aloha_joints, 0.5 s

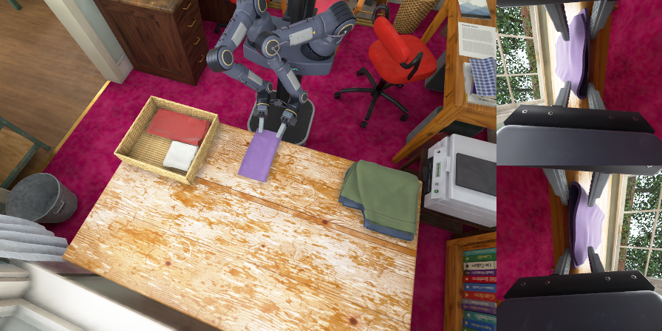R joints 6 93 12 109 -4 -86 -126, 490 -22 768, 91 19 -37, 37 7 93, 33. L joints -47 107 -38 113 -158 77 124, 491 75 767, 91 -19 -37, -36 8 -93, 32. Torso joints 565. Base. Camera 1139 170 1837, -38 -16 -91, -31 95 -4
[-0.825, 1.860, -0.657, 1.965, -2.751, 1.346, 2.162, 0.29, 0.111, 1.619, 0.210, 1.910, -0.075, -1.502, -2.208, 0.30, 0.565, 0.000, 0.000, 0.000]

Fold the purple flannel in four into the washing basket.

[-0.826, 1.858, -0.656, 1.968, -2.753, 1.345, 2.162, 0.23, 0.112, 1.616, 0.210, 1.912, -0.074, -1.499, -2.206, 0.24, 0.565, 0.000, 0.000, 0.000]
